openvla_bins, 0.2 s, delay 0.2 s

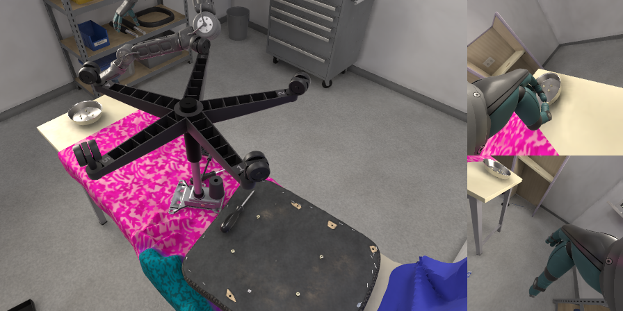R -585 -714 1941, 0 70 71, -80 43 -42, 96, tips 15 -12 123, 21 106 124, 4 106 125, -13 107 122. L -559 -276 1565, -8 71 70, 96 -13 25, 0, tips 18 -35 106, 19 -54 108, 7 -44 67, -10 -41 60. Base. Camera 1023, 0 -70 -71

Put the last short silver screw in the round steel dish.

128 128 128 128 128 128 255 128 128 128 128 128 128 128 128 128 128 128 128 113 141 124 128 128 128 0 128 127 128 128 128 128 128 128 127 128 127 127 128 128 128
